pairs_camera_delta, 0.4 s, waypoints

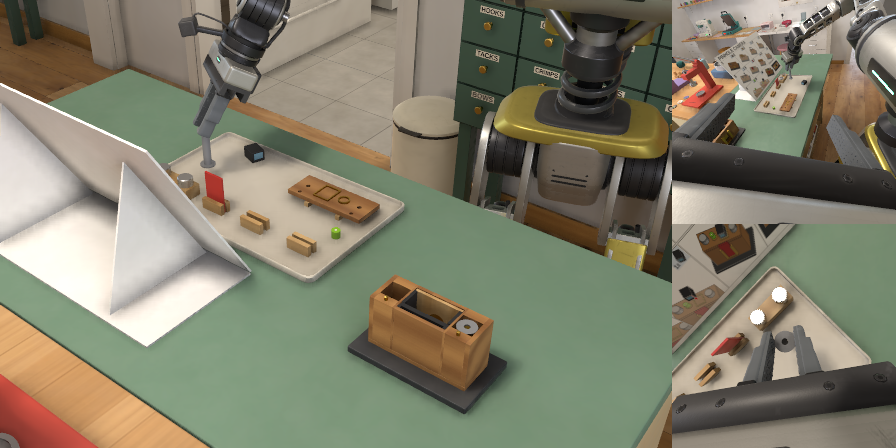R -207 -157 1333, -47 81 36, -33 -54 77, 24. L 433 -270 1043, -94 7 33, 31 -18 93, 110. Base. Camera 734, 0 -82 -57

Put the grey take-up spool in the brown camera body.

R: position x=+24 y=-40 z=-70 rotation rx=-0.1 ry=-0.5 rz=-0.4 grip=-22 | base forward=-1 left=+0 turn_left=+0.0
